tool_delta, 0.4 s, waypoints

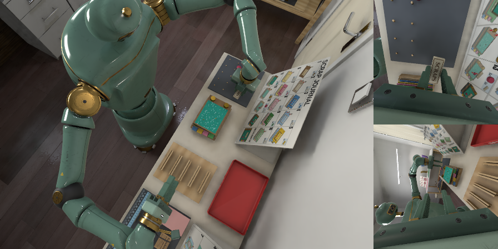R -49 697 25, 46 21 86, 24 90 -35, 30. L 245 842 438, 0 100 0, 81 0 -59, 26. Base. Camera 920, 0 95 31, 100 0 0

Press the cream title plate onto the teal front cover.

R500500500 L378487482501500491490 B500500500
